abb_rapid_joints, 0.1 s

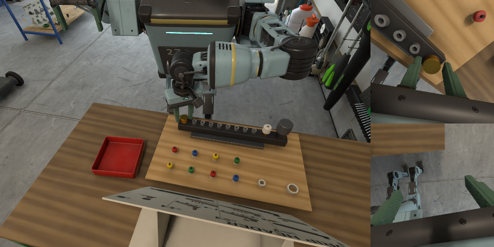R joints 43 112 30 128 -42 108 -131, 253 -350 324, 0 0 -100, 0 -100 0, 110. L joints 124 14 -95 106 95 -85 114, 413 -4 81, 0 0 -100, 38 -92 0, 38. Torso joints 404. Base. Camera 942 42 629, -67 -5 -74, -7 100 -1
T_ROB_R: MoveAbsJ [42.7,112.4,29.8,128.3,-42.0,107.7,-130.7], vmax, fine, tool0;
T_ROB_R: g_MoveTo 110.0;
T_ROB_L: MoveAbsJ [123.6,13.9,-94.7,106.0,95.5,-85.1,113.9], vmax, fine, tool0;
T_ROB_L: g_MoveTo 37.7;
Set_torso [403.9];
Set_base [0.0,0.0,0.0];

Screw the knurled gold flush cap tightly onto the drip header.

T_ROB_R: MoveAbsJ [42.6,112.4,29.7,128.4,-42.1,107.6,-130.7], vmax, fine, tool0;
T_ROB_L: MoveAbsJ [124.2,13.9,-95.3,106.0,95.9,-84.6,141.8], vmax, fine, tool0;
Set_base [0.0,0.1,0.0];
